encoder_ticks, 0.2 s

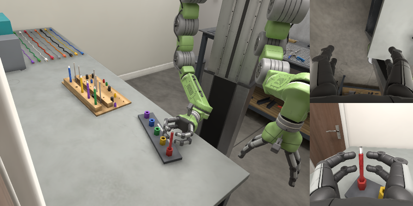R joints -55 -11 13 71 60 63 4, 500 57 112, 100 5 1, 5 -100 0, 21, tips 18 -19 131, 18 18 130, -18 19 130, -18 -19 130. L joints 26 -17 77 52 122 145 -174, 452 377 176, 0 0 -100, 0 -100 0, 126, tips 18 74 147, 18 -74 147, -18 -74 147, -18 74 147. Torso joints 829. Base. Camera 1054 394 670, -67 -51 -54, -65 76 8
1421,1926,2196,2856,2727,2770,2093,21,18,-19,131,18,18,130,-18,19,130,-18,-19,130,2340,1853,2924,2635,3436,3700,72,126,18,74,147,18,-74,147,-18,-74,147,-18,74,147,829,0,0,2048

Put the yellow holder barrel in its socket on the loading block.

1421,1881,2243,2924,2781,2755,2014,21,18,-19,131,18,18,130,-18,19,130,-18,-19,130,2340,1853,2924,2635,3436,3700,72,126,18,74,147,18,-74,147,-18,-74,147,-18,74,147,829,0,0,2048
